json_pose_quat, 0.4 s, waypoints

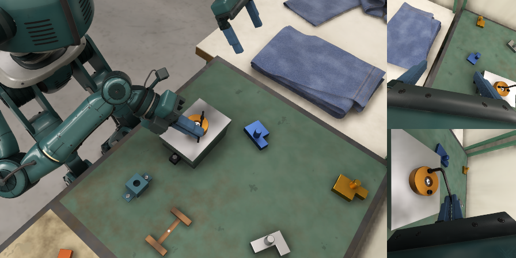R 536 18 118, 78 39 -49, 43 23 87, 4. L 477 297 197, 64 10 -76, 15 -99 0, 110. Base. Camera 739 -323 746, -29 46 -84, 78 62 7
{"right": {"position": [0.536, 0.018, 0.118], "rotation": [0.269, 0.451, 0.737, 0.426], "gripper": 0.004}, "left": {"position": [0.477, 0.297, 0.197], "rotation": [0.025, -0.937, -0.071, -0.342], "gripper": 0.110}, "base": [0.000, 0.000, 0.000]}

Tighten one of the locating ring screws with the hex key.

{"right": {"position": [0.510, 0.014, 0.118], "rotation": [0.323, 0.560, 0.661, 0.381], "gripper": 0.000}, "left": {"position": [0.476, 0.297, 0.197], "rotation": [0.025, -0.936, -0.071, -0.343], "gripper": 0.109}, "base": [0.000, 0.001, 0.001]}
